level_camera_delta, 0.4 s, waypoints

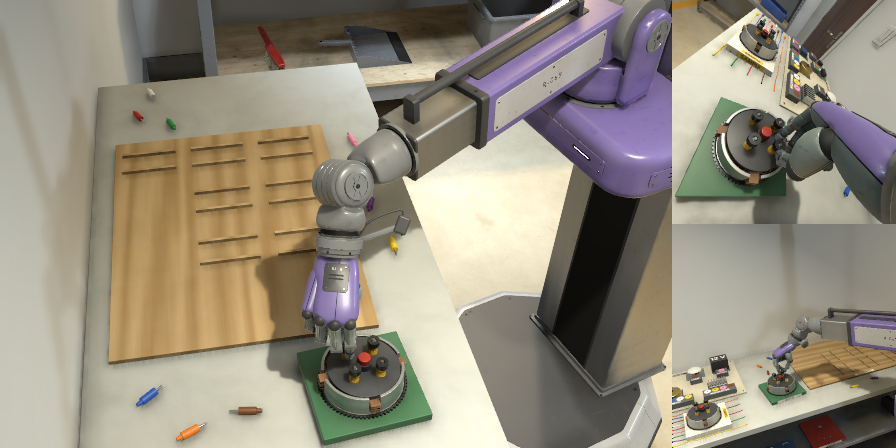R 12 902 751, 0 100 0, -11 0 -99, 0, tips 13 41 119, 25 63 122, 6 47 117, -8 29 71, -16 30 61. Base. Camera 1847, 0 67 74, 100 0 0

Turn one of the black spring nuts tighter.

R500500500500513500500t509534478i494472490m498490494r500499494l500500497 B500500500
